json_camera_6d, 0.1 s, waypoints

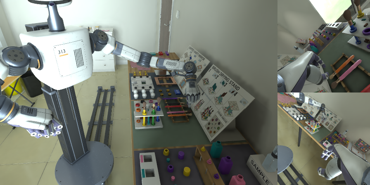R -309 135 576, -6 77 64, 93 -19 31, 33, tips 16 23 124, 24 71 125, 6 71 125, -10 40 66, -21 39 59. L 301 72 1036, 5 92 38, 9 -39 92, 8, tips 15 -31 124, 15 -64 125, 6 -43 74, -10 -40 66, -21 -39 60. Base. Camera 680, -1 -86 -51
{"right": {"position": [-0.309, 0.135, 0.576], "rotation": [-0.360, -0.612, 0.705, 0.931, -0.188, 0.313], "gripper": 0.033, "thumb": [0.016, 0.023, 0.124], "index": [0.024, 0.071, 0.125], "middle": [0.006, 0.071, 0.125], "ring": [-0.010, 0.040, 0.066], "little": [-0.021, 0.039, 0.059]}, "left": {"position": [0.301, 0.072, 1.036], "rotation": [-0.994, 0.013, 0.106, 0.093, -0.386, 0.918], "gripper": 0.008, "thumb": [0.015, -0.031, 0.124], "index": [0.015, -0.064, 0.125], "middle": [0.006, -0.043, 0.074], "ring": [-0.010, -0.040, 0.066], "little": [-0.021, -0.039, 0.060]}, "base": [0.000, 0.000, 0.000]}

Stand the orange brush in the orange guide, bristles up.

{"right": {"position": [-0.309, 0.134, 0.576], "rotation": [-0.360, -0.612, 0.704, 0.931, -0.189, 0.312], "gripper": 0.033, "thumb": [0.016, 0.023, 0.124], "index": [0.024, 0.071, 0.125], "middle": [0.006, 0.071, 0.125], "ring": [-0.010, 0.040, 0.066], "little": [-0.021, 0.039, 0.059]}, "left": {"position": [0.312, 0.109, 1.055], "rotation": [-0.979, -0.135, -0.151, -0.063, -0.506, 0.860], "gripper": 0.008, "thumb": [0.015, -0.031, 0.124], "index": [0.016, -0.063, 0.125], "middle": [0.006, -0.043, 0.074], "ring": [-0.010, -0.040, 0.065], "little": [-0.021, -0.039, 0.059]}, "base": [0.000, 0.000, 0.000]}
